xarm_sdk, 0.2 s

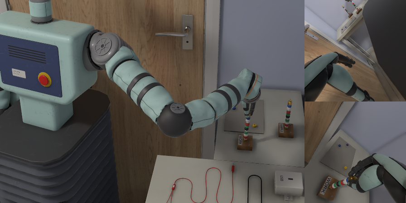R 240 -607 132, -1 0 -100, 100 0 -1, 5, tips 11 31 104, 20 47 105, 4 50 105. L 249 60 81, 0 0 -100, -42 91 0, 81, tips 13 10 103, 18 -89 104, 3 -90 105. Base. Camera -1061 -901 1102, 74 36 -57, 42 -91 -4
right.set_servo_cartesian([240.0, -607.0, 132.3, -179.4, -0.2, 89.8])
right.set_gripper_position(55)
right.move_thumb(10.7, 31.0, 103.6)
right.move_index(19.7, 47.3, 104.7)
right.move_middle(4.5, 50.4, 104.7)
left.set_servo_cartesian([248.8, 59.9, 81.4, 180.0, -0.1, -155.2])
left.set_gripper_position(850)
left.move_thumb(12.8, 10.4, 103.3)
left.move_index(17.8, -89.1, 104.3)
left.move_middle(3.4, -89.5, 105.2)
base.move(0.0, 0.0, 0.0)

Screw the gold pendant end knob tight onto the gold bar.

right.set_servo_cartesian([239.2, -604.7, 131.9, -179.4, 0.2, 63.3])
right.set_gripper_position(0)
right.move_thumb(13.5, 43.0, 99.7)
right.move_index(18.4, 41.2, 102.4)
right.move_middle(4.5, 43.2, 101.7)
left.set_servo_cartesian([248.2, 60.4, 81.5, 180.0, -0.1, -155.2])
left.move_thumb(12.7, 10.3, 103.3)
base.move(-0.1, 0.0, 0.0)
